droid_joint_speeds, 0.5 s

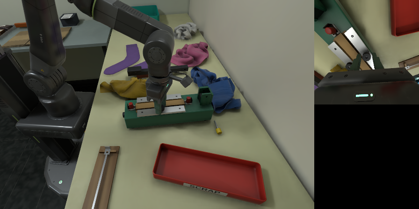R joints 5 33 82 0 65 -168, 551 -108 93, 0 0 -100, -30 -95 0, 34. Torso joints 329. Base. Camera 597 -527 529, -10 70 -71, 99 10 -4

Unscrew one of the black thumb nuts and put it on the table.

[0.00, 0.00, 0.00, 0.00, 0.00, 1.44, 0.69, 0.000, 0.000, 0.000, 0.000]
